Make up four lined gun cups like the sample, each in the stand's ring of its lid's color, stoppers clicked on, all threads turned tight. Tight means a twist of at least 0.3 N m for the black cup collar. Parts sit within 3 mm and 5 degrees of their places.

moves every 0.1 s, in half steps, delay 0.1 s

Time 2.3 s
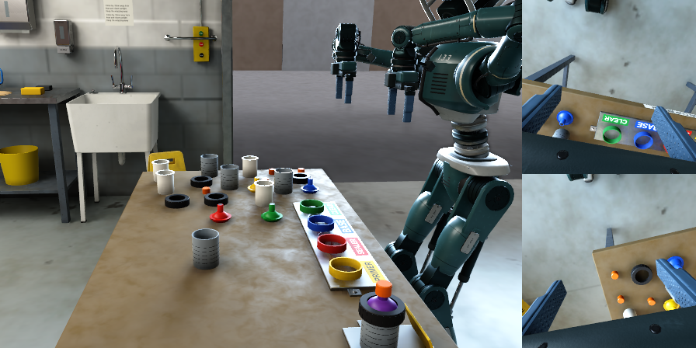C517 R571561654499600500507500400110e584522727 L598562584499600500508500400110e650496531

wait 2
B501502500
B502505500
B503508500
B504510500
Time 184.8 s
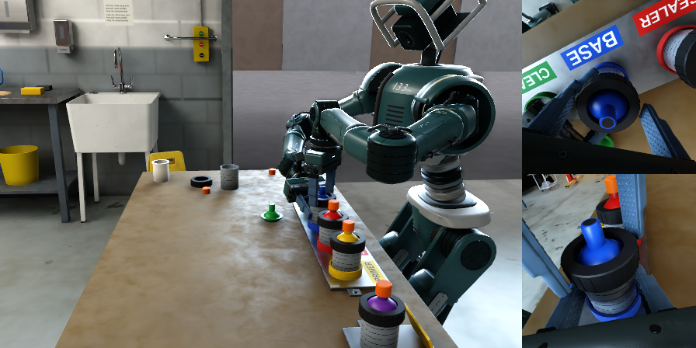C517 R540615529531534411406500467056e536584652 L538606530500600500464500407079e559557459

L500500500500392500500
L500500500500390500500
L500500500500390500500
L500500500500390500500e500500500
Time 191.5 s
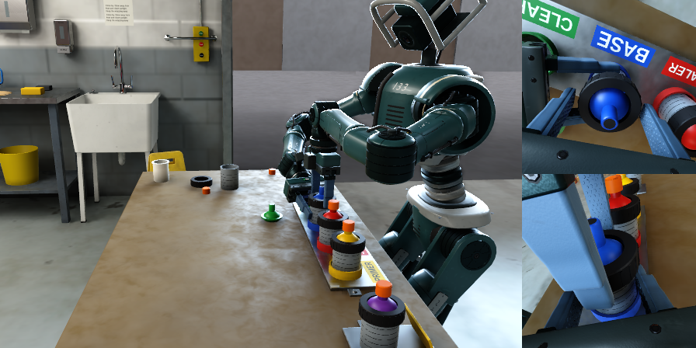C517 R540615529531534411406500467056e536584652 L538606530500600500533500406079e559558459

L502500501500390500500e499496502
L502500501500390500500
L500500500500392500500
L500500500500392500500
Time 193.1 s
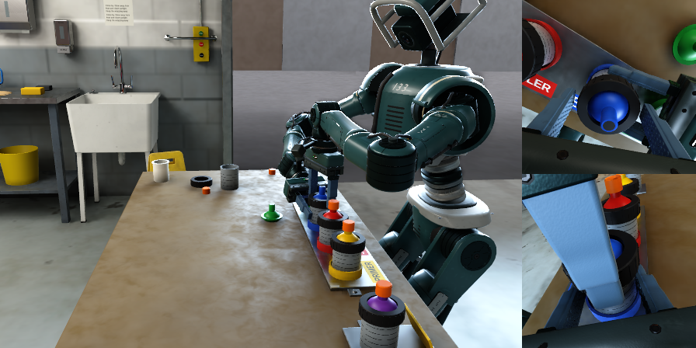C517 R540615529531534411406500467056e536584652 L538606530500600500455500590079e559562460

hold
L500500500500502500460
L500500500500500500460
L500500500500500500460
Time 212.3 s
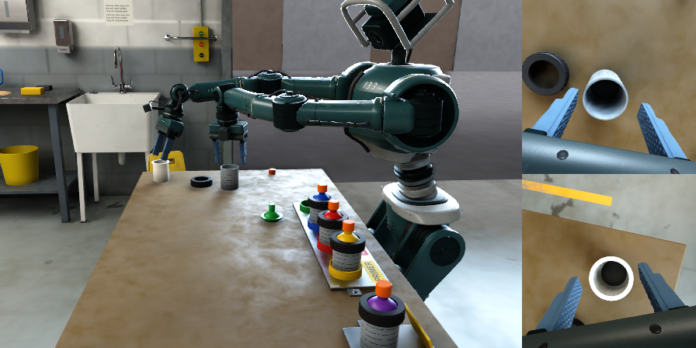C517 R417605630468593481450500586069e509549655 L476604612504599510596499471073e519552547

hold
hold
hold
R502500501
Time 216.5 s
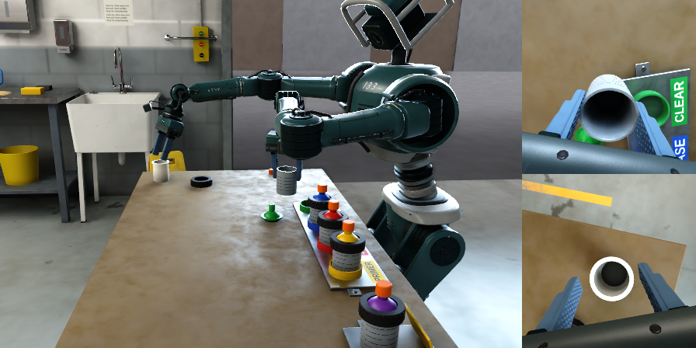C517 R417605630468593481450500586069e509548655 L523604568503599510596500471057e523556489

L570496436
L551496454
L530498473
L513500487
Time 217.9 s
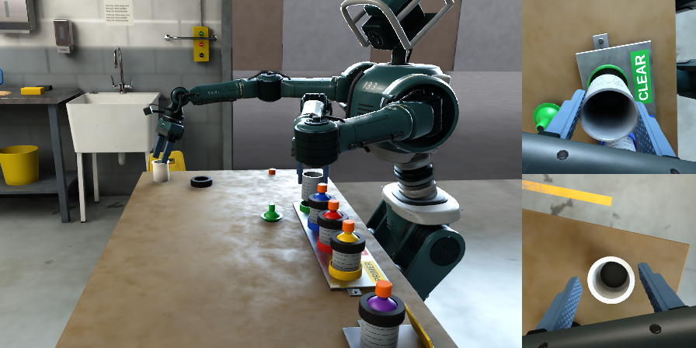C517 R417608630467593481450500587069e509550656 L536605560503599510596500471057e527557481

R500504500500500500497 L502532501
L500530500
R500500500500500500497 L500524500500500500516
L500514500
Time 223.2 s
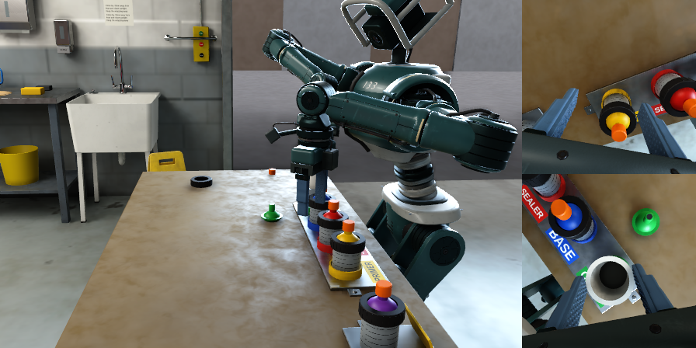C517 R536593560487593465406500534056e514517644 L526589473500600500550500587073e593548445

R500548500e491520482
R500546500
R500538500
R500526500500500500513
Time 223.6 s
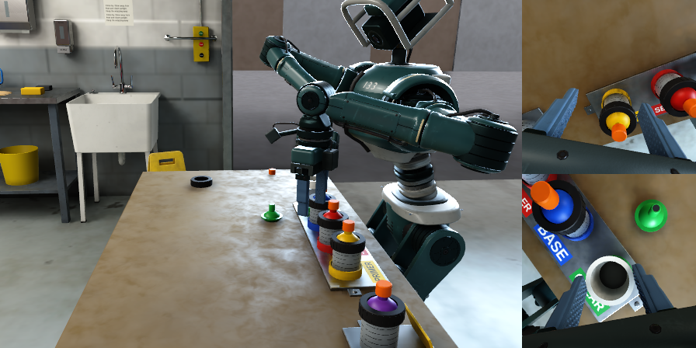C517 R537602560487593465406500534056e512520641 L526589473500600500550500587073e593548445

R500514500
hold
hold
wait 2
R499488502499500502500 L498504512500500500497
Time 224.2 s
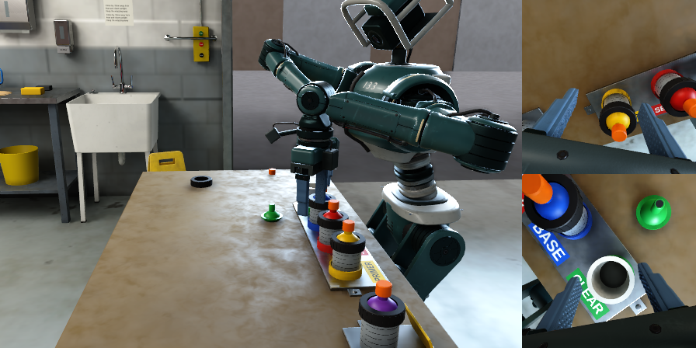C517 R537605560487593465406500534069e511523640 L526589473500600500550500587073e593548445

R496476505496498502513 L494508526501502498496
R484472523487494503500 L489514548501504498497
R471474546481490505500e518500608 L484520567500504500500
R459478570479490506500e534506636 L479524583499506502497
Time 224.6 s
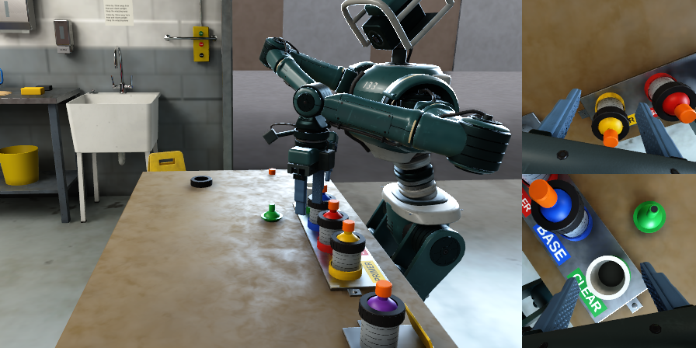C517 R535601562487591460405500532079e512522647 L524590478500600500551499586067e589549445

R453482583482490506500 L478526590500506500500
R452486587483490505500 L478528593500506500497
R451488589483490505500 L477528595502506501500e413506522
R449488588481490505500 L477528595502506501497
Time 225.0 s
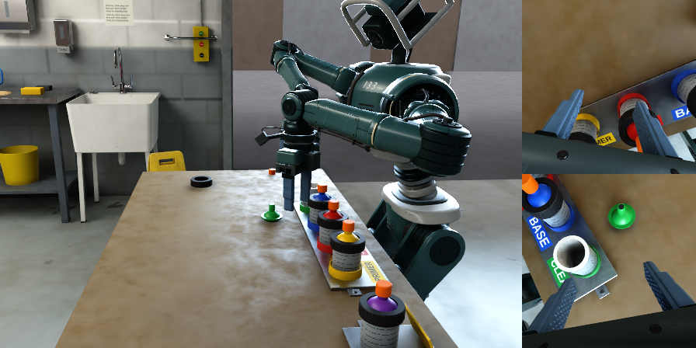C517 R525596579486583447403500525082e524525679 L519596498500600500555500584061e573551447

R449488588479488504500 L477528595502506501500
R449488588479488504500 L478528593501506498497
R449488588481488505500 L477528595500506500500
R451488589481488505500 L477528595502506501497
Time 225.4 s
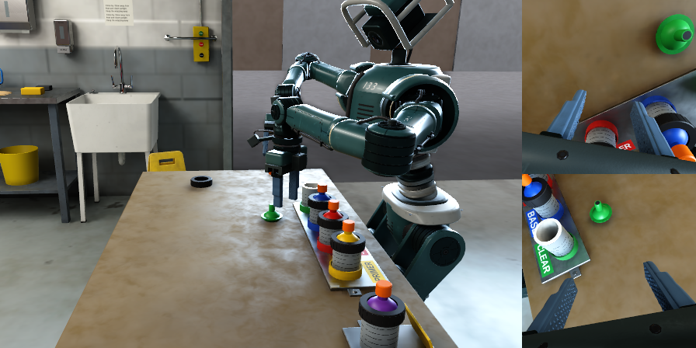C517 R512593601489572432401501516082e553541707 L514603521501600500559500581055e548554459

R452488587479488504500 L477528592502506501500
R451486589476486504500 L480526584500506500497
R451486589477486502500 L483520574500506500500e447510555
R452486587477488502500 L487514554502504501497e466502539
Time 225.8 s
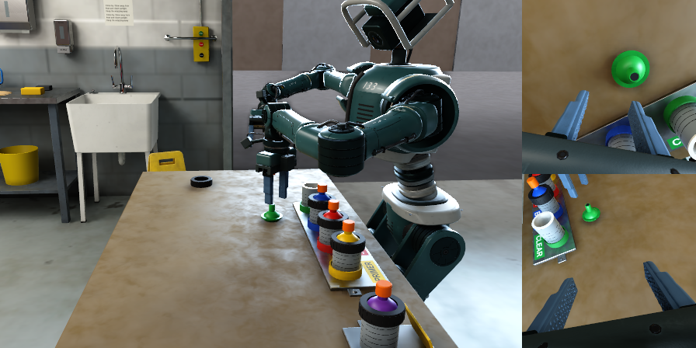C517 R503591619494562421400501508082e563547711 L509609539500600499562500578049e536558470

R451484586477490502500 L493510531
R452484587479488501500 L497504513502502501497
R452486587480488502500
R454488581480490502500 L499500502500500500497
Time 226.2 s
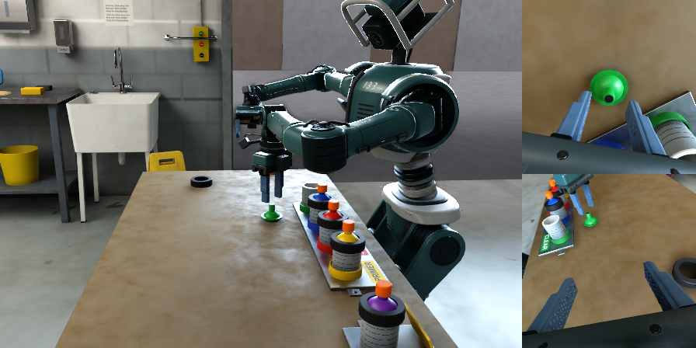C517 R491587641502546411400501498082e560548711 L507611547500600500564500577043e531558476

R460490571483492499500 L500500500
R471494551488494498500 L500500500500500500497
R480496530493496499500
R493498512497498500500 L500500500501500498497
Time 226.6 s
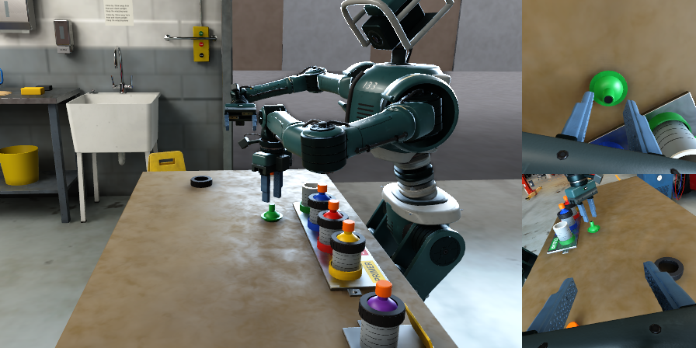C517 R483586655507535407400500493082e553549708 L507611547500600500564500577037e530558477

R497500503
L501500498500500500497
hold
hold
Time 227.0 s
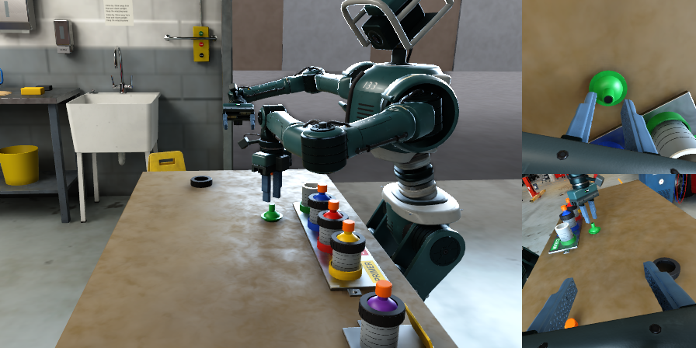C517 R483585656507534406400500492082e553549708 L507611547500600500564500577031e531558476

hold
L498512499
L498526499
L501532498
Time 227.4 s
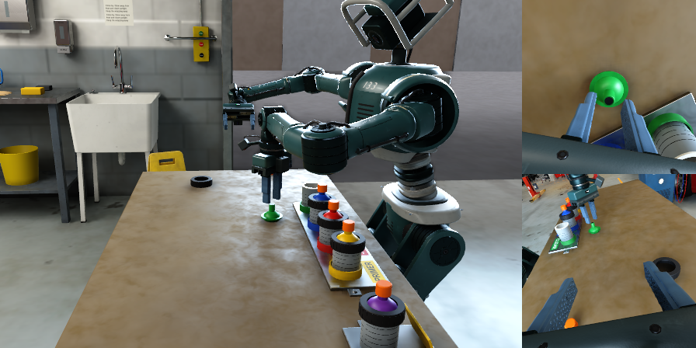C517 R483585656507534406400500492082e553549708 L507614547500600500564500577031e531560476

L501528498
L500516500
L500506500
hold
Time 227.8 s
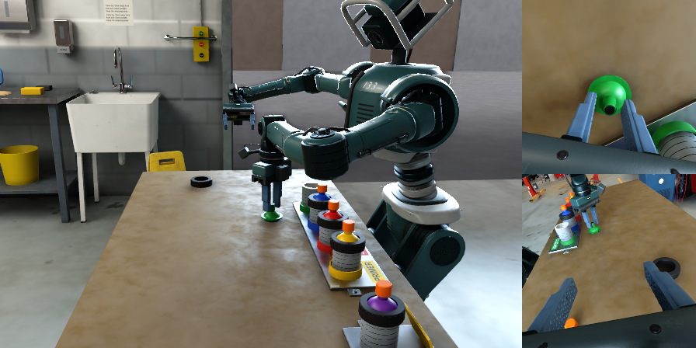C517 R483585656507534406400500492082e553549708 L507618547500600500564500577031e531562476

L500500500499500502496
hold
L500498500500500500496
hold
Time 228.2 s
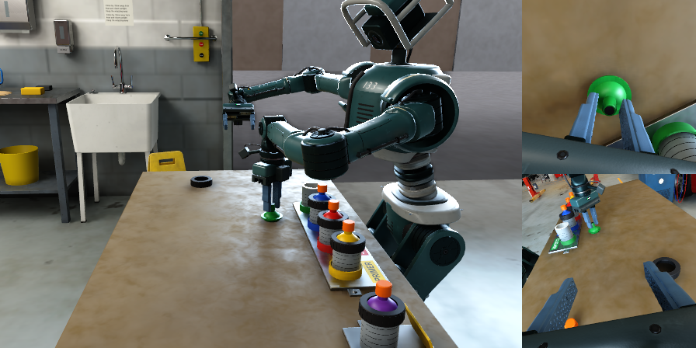C517 R483585656507534406400500492082e553549708 L507618547500600500564501577024e531562476

L500500500500500500496
hold
L500500500500500500496
hold
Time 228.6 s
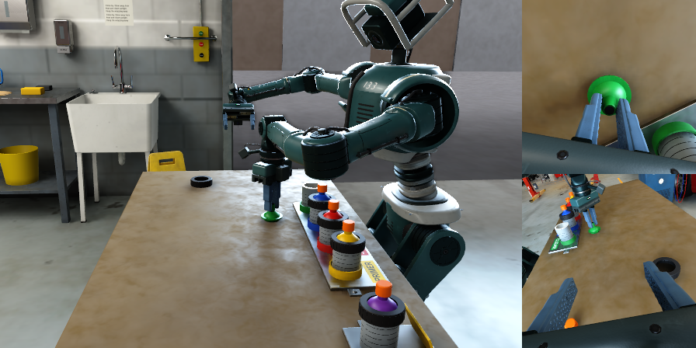C517 R483585656507534406400500492082e553549708 L507618547500600500564500577016e531562476

L500500500500500500496
hold
L500500500500500500496
L500500500500500500505
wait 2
L500488500
L502474501
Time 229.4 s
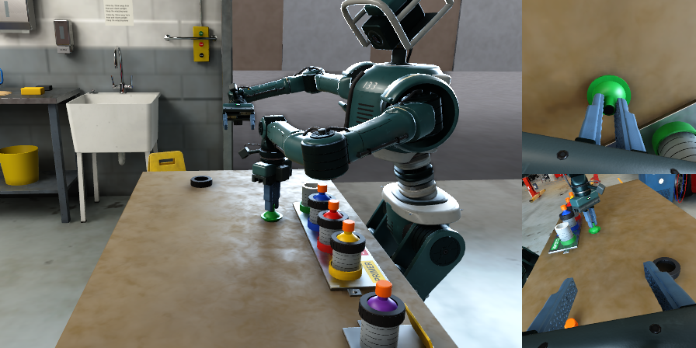C517 R483585656507534406400500492082e553549708 L507618547500600500564500577015e531561476

L512454504
L524436512
L539424519
L552422524
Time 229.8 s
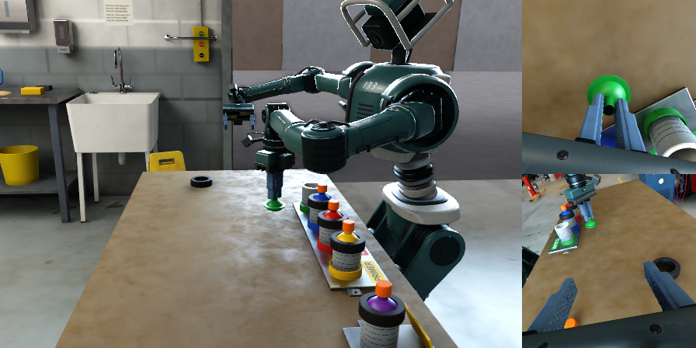C517 R483585656507534406400500492082e553549708 L510608548499600500564500577015e530557477

L564436529
L572452535
L573474537
L569494533
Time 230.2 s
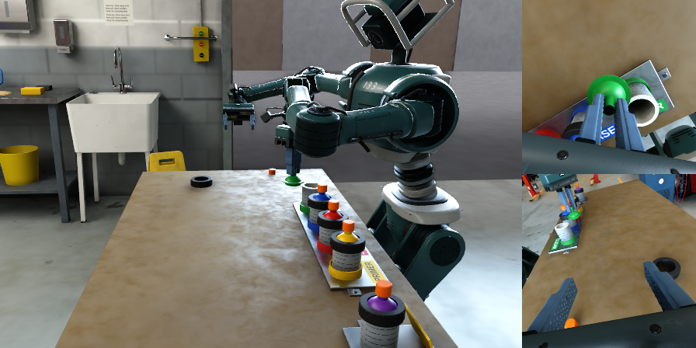C517 R483585656507534406400500492082e553549708 L524593555499600500564500577015e526551481

L551502523
L531504515e490494518
L515504507
hold
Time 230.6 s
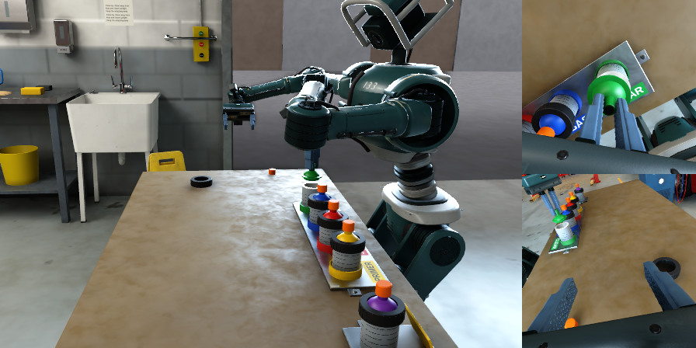C517 R483585656507534406400500492082e553549708 L536593561500600500564500577015e523549488

hold
hold
L499512502
L499524504
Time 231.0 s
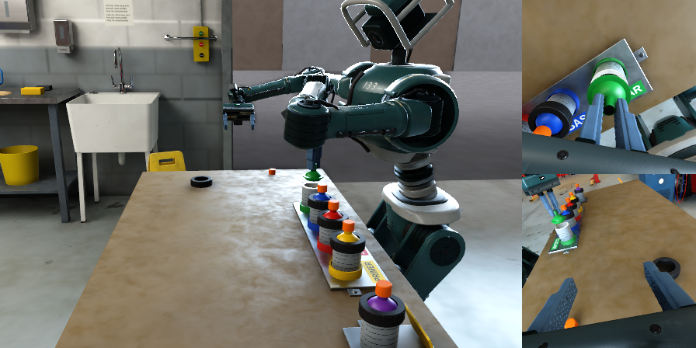C517 R483585656507534406400500492082e553549708 L536593561500600500564500577015e523549488

L500528503
L500528500501500498515
L500518500
hold
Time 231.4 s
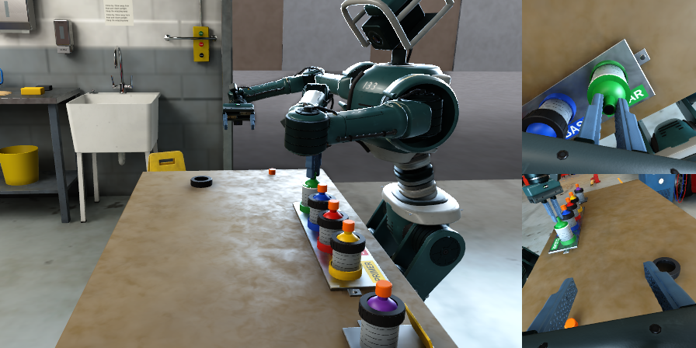C517 R483585656507534406400500492082e553549708 L536600561501600500564499577021e523553488

hold
hold
hold
L500488500499500502500
L496474502500500503540
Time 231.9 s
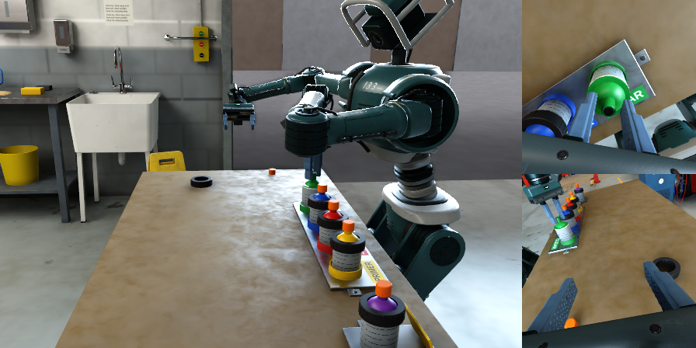C517 R483585656507534406400500492082e553549708 L536600561501600500564499577030e523553488

L483472512503504505540
L465480523508508509540
L442496543510510510540
L420510556510510510537
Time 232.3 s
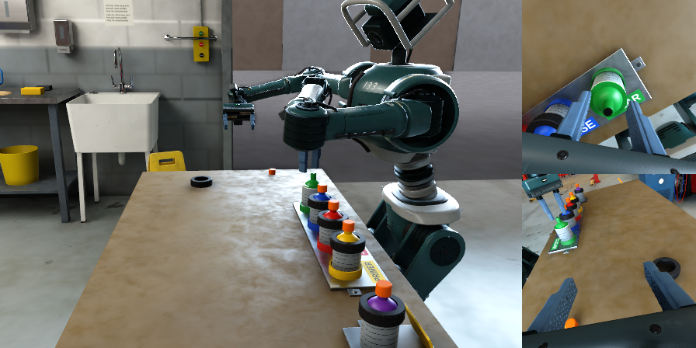C517 R483585656507534406400500492082e553549708 L530594565495600504567500574053e522550491

L413520563510508510500
L411524565510508510500
L411526565510510510500
L410526563512510510500
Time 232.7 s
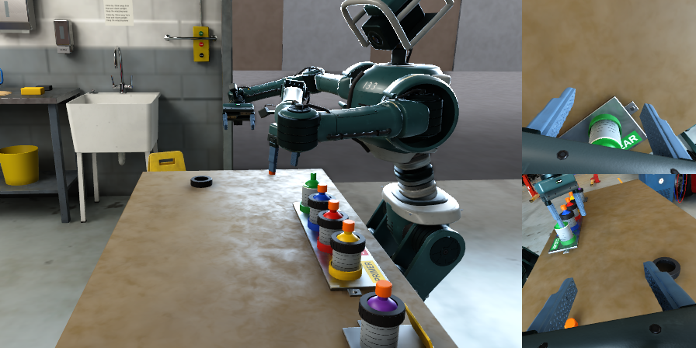C517 R483585656507535406400500492082e553549708 L513598577489599510571500570084e519553497

L409528565514510511500
L410526566514510511500
L410526566514510511500
L410526566512510510500
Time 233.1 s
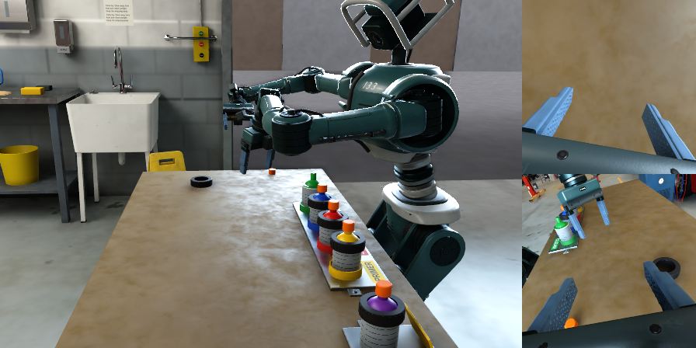C517 R483585656507535406400500492082e553549708 L491604592483596521577500564085e516558510

L411526565512510510500
L411526565514510511500
L413526566515510510500
L412526567515510510500
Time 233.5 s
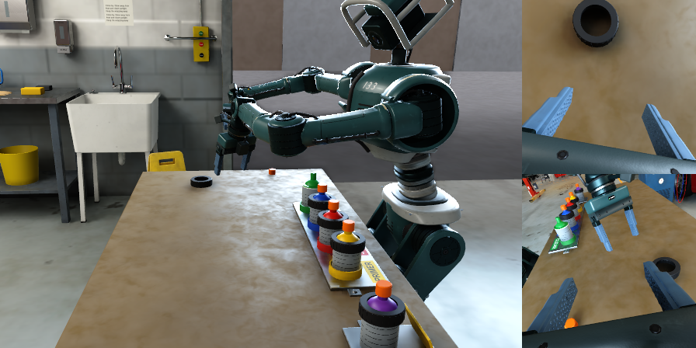C517 R483585656507535406400500492082e553549708 L474609605478593530581500558085e516562520

L418524562514508509500
L426522556511508509500
L447516540508506506500
L468510523506504505500
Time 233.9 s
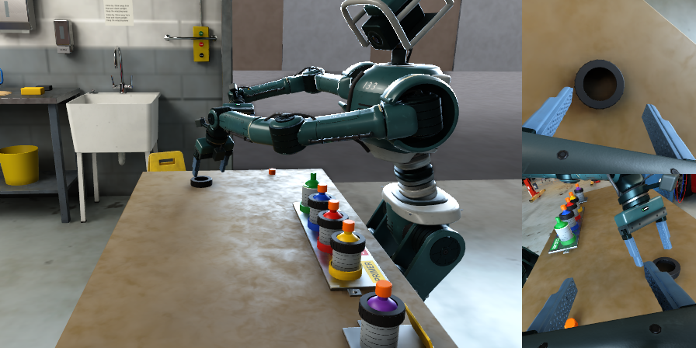C517 R483585656507535406400500492082e553549708 L454615619475588541586500552085e519564543

L484504510
hold
hold
hold
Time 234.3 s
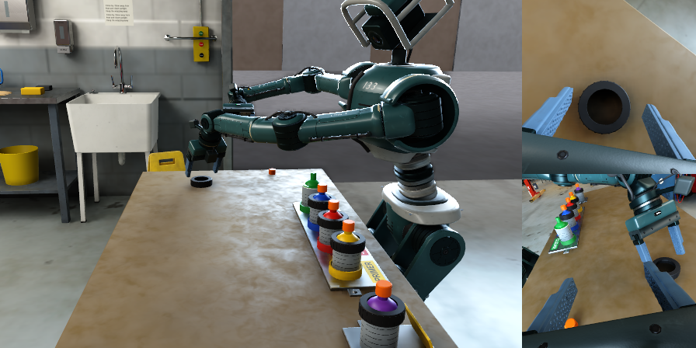C517 R483585656507534406400500492082e553549708 L451616621474587543586500550085e520564546

L500514500
L498526499501500498500
L498530499
L498528499
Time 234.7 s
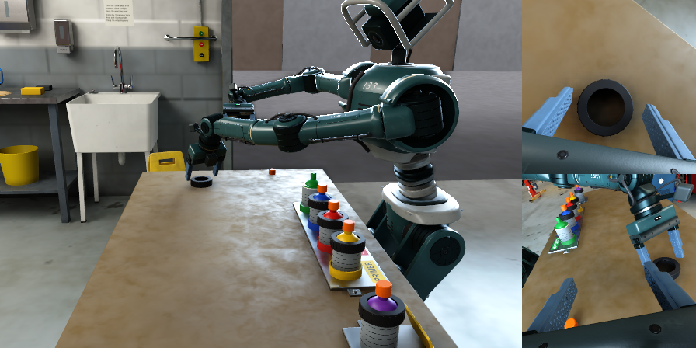C517 R483585656507534406400500492082e553549708 L451619620475587543586500551085e520566547

L498518499
hold
hold
L500500500500500500460
L500500500500500500460
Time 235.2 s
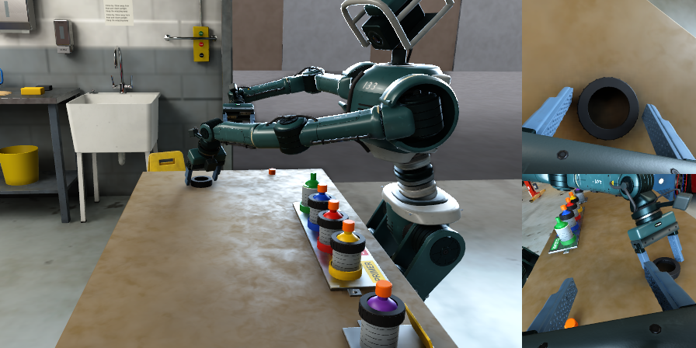C517 R483585656507534406400500492082e553549708 L451622620475587543586500551085e521567548

L500500500500500500460
L500500500500500500460
L500500500500500500460
L500500500500500500490
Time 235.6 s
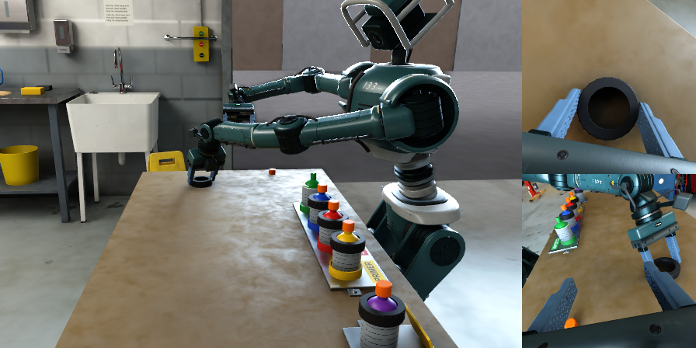C517 R483585656507534406400500492082e553549708 L451622620475587543586500551068e521567548

L500500500500500500490
L500500500500500500490
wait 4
L500486500
L504472498500504500500
L520458485499512502500
